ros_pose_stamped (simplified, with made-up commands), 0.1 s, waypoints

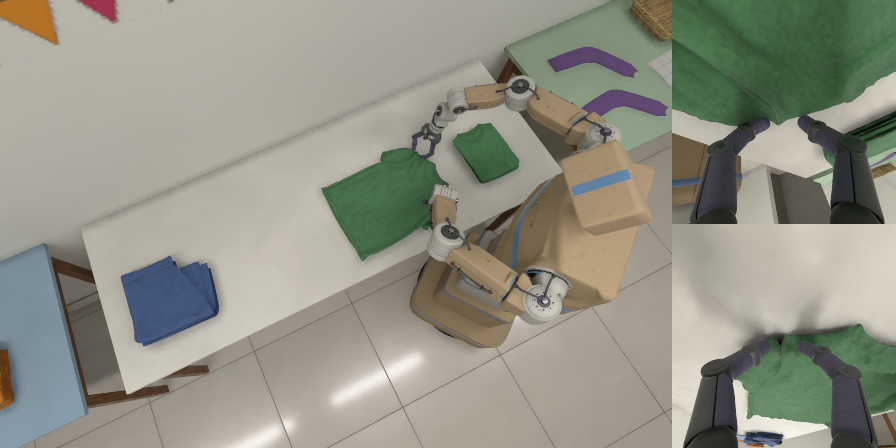R 534 -238 24, 18 29 -94, -92 40 -5, 32, tips 0 -25 146, 0 24 146. L 319 -80 25, -24 -40 -88, 50 -83 24, 32, tips 0 24 146, 0 -24 147. Base. Camera 414 647 1512, 17 -28 -94, -88 -48 -2
right_pose: {position: {x: 0.5337, y: -0.2382, z: 0.0241}, orientation: {x: -0.545, y: 0.820, z: 0.075, w: 0.156}}
right_gripper: {position: 0.0323}
right_thumb: {thumb_x: 0.0000, thumb_y: -0.0246, thumb_z: 0.1458}
right_index: {index_x: 0.0000, index_y: 0.0243, index_z: 0.1464}
left_pose: {position: {x: 0.3186, y: -0.0798, z: 0.0249}, orientation: {x: 0.942, y: 0.234, z: -0.169, w: 0.170}}
left_gripper: {position: 0.0321}
left_thumb: {thumb_x: 0.0000, thumb_y: 0.0244, thumb_z: 0.1458}
left_index: {index_x: 0.0000, index_y: -0.0243, index_z: 0.1465}
base: {forward: 0.0000, left: 0.0000, turn_left: 0.000}

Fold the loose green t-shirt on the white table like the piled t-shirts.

right_pose: {position: {x: 0.5325, y: -0.2400, z: 0.0354}, orientation: {x: -0.545, y: 0.820, z: 0.075, w: 0.156}}
right_gripper: {position: 0.0322}
right_thumb: {thumb_x: 0.0000, thumb_y: -0.0251, thumb_z: 0.1459}
right_index: {index_x: 0.0000, index_y: 0.0248, index_z: 0.1465}
left_pose: {position: {x: 0.3177, y: -0.0811, z: 0.0365}, orientation: {x: 0.942, y: 0.234, z: -0.170, w: 0.170}}
left_gripper: {position: 0.0320}
left_thumb: {thumb_x: 0.0000, thumb_y: 0.0244, thumb_z: 0.1461}
left_index: {index_x: 0.0000, index_y: -0.0246, index_z: 0.1465}
base: {forward: -0.0001, left: -0.0001, turn_left: 0.000}
